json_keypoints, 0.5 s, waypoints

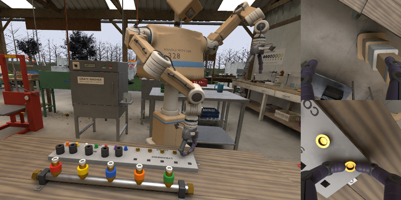R 348 -118 858, 0 -1 -100, -25 97 -1, 15, tips 0 -17 129, 0 15 130. L 303 361 1260, 0 0 -100, 0 -100 0, 126, tips 0 75 146, 0 -74 147. Base. Camera 848 -580 1275, -87 44 -23, 44 90 4
{"right": {"points": [347.9, -117.0, 978.4, 352.5, -134.6, 858.5, 343.9, -100.9, 858.3], "thumb": [0.0, -16.8, 129.3], "index": [0.0, 14.5, 129.8]}, "left": {"points": [303.2, 361.5, 1380.3, 303.0, 288.3, 1260.4, 303.0, 434.4, 1260.1], "thumb": [0.0, 74.6, 146.0], "index": [0.0, -74.1, 146.5]}, "base": [0.0, 0.0, 0.000]}

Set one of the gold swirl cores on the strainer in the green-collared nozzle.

{"right": {"points": [352.5, -122.9, 993.9, 355.1, -133.4, 874.0, 350.0, -113.6, 873.9], "thumb": [0.0, 0.5, 119.1], "index": [0.0, -11.1, 112.2]}, "left": {"points": [303.3, 361.3, 1380.3, 303.2, 288.1, 1260.4, 303.1, 434.2, 1260.2]}, "base": [0.1, 0.2, 0.000]}
